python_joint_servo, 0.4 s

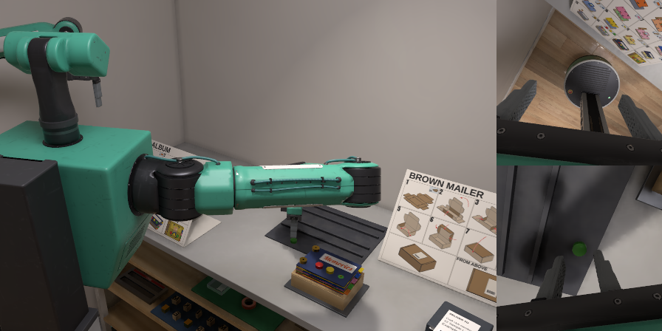R joints 84 71 -108 103 -98 67 119, 516 -454 53, 1 0 -100, -100 -8 -1, 38. L joints 134 48 -103 113 -55 97 -116, 454 212 471, 0 0 -100, 0 -100 0, 110. Torso joints 668. Base. Camera -703 -574 893, 87 20 -44, 22 -98 0
right.servo_j([1.474, 1.245, -1.890, 1.796, -1.713, 1.171, 2.079])
right.gripper.move(0.038)
left.servo_j([2.340, 0.839, -1.796, 1.978, -0.968, 1.702, -2.020])
left.gripper.move(0.110)
torso.move(0.668)
base.move(0.000, 0.000, 0.000)

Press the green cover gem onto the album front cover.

right.servo_j([1.454, 1.235, -1.893, 1.783, -1.721, 1.149, 2.080])
right.gripper.move(0.034)
left.servo_j([2.339, 0.838, -1.797, 1.977, -0.968, 1.701, -2.021])
